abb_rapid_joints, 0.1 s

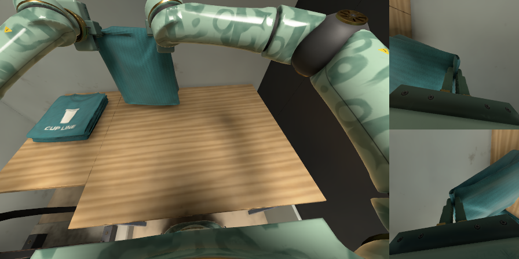R joints 109 7 -91 80 54 -74 14, 678 61 427, 92 21 -32, -34 4 -94, 7. L joints 88 44 -62 91 51 -70 -23, 722 279 423, 95 2 -32, 32 -3 95, 8. Torso joints 318. Base. Head -5 52. Camera 149 -6 567, 61 -5 -79, -9 -100 0
T_ROB_R: MoveAbsJ [109.1,7.1,-91.0,80.4,54.2,-74.2,14.4], vmax, fine, tool0;
T_ROB_R: g_MoveTo 6.9;
T_ROB_L: MoveAbsJ [88.2,44.0,-62.1,91.0,50.8,-70.0,-22.8], vmax, fine, tool0;
T_ROB_L: g_MoveTo 7.8;
Set_torso [318.2];
Set_base [0.0,0.0,0.0];
Set_head [-5.0,51.9];

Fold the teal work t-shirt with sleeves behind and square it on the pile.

T_ROB_R: MoveAbsJ [107.0,4.8,-91.3,76.0,47.0,-66.8,13.0], vmax, fine, tool0;
T_ROB_R: g_MoveTo 6.6;
T_ROB_L: MoveAbsJ [87.2,43.2,-62.1,85.4,45.3,-62.4,-26.1], vmax, fine, tool0;
T_ROB_L: g_MoveTo 6.4;
Set_base [0.1,-0.1,0.0];
Set_head [-4.9,51.9];
